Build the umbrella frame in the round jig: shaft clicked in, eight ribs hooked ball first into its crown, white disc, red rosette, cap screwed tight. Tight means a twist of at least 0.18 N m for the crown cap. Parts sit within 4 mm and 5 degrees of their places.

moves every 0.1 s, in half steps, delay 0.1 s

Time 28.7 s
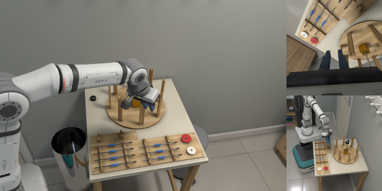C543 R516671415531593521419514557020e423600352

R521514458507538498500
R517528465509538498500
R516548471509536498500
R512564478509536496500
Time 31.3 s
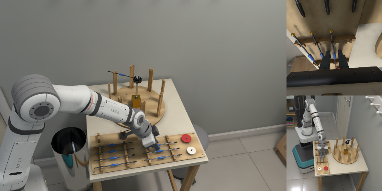C543 R528716403548587510480500598020e438607359

hold
hold
hold
hold
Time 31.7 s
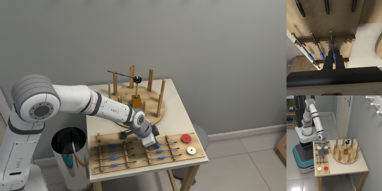C543 R528716403548587510480500598007e438607359

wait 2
R500484500
R500464500500498500500
R500436500498490500500
R500416500496482499500
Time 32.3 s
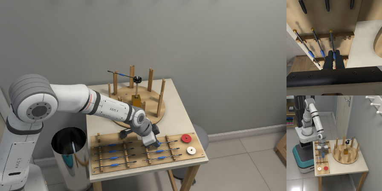C543 R528714404548587510479500598007e437606358

R500400500494474499500
R500394502492468500500
R498396508492466500500
R497402514490464498500
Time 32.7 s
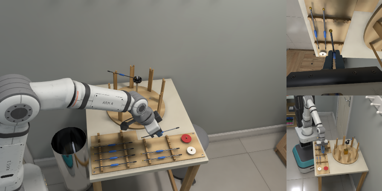C543 R528692404546587515462504592007e428602352

R492412523491464496500
R489424534493464496500
R483442549493464496500
R480458563493464496500
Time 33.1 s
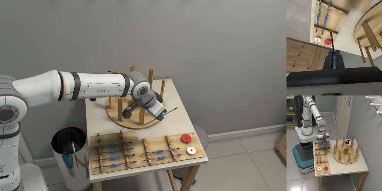C543 R526672408543588522439511578007e423600350

R474474578493464496500
R471488590493464494500
R468498595493464494500
R467500599493464494500
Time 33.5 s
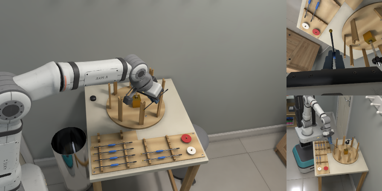C543 R521666425539588528420517558007e424601354

R467500599496464493500
R467500599496464493500
R465500598496464493500
R465500598498464493500
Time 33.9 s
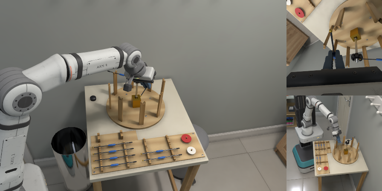C543 R513666446535587534409524534007e427604362

R467500599498464493500
R467500597498464491500
R467502599498464491500
R466502594500464492500
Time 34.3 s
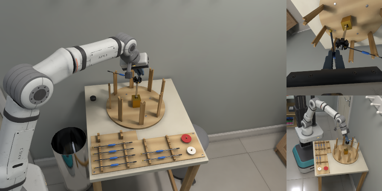C543 R506666468530586540405530507007e430608373

R471504581500468494500
R478508562500474494500
R486516538501482494500
R494522517501488496500
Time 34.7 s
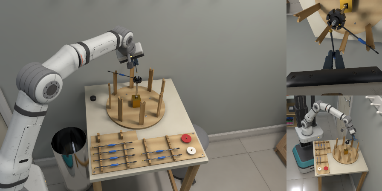C543 R500667485525586545408535485007e432614383

R499528504500492498500
R500530500500494500500
R500518498
R500504498
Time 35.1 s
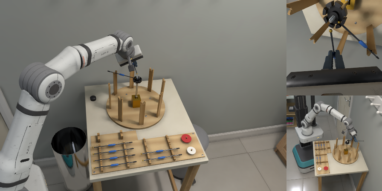C543 R499673488523585548410537478007e433615384

R500500500
hold
R500500500
R500508498
R501518496498500500500
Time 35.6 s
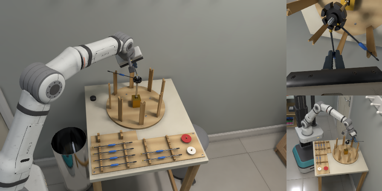C543 R499674488523585548410537478007e433615384

R501520496496500499500
R500518498494500499500
R500514498490500498500
R500512498488500497500
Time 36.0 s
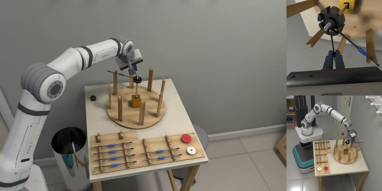C543 R499678487524586545410537477007e434616385

R500510498488500497500
R500508498490500499513
hold
R500502500498500500500
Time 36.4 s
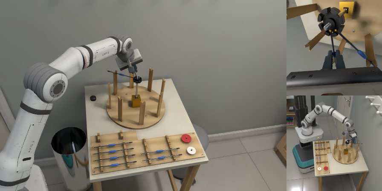C543 R500680486525589537410536474013e434618388

hold
hold
hold
R495484495
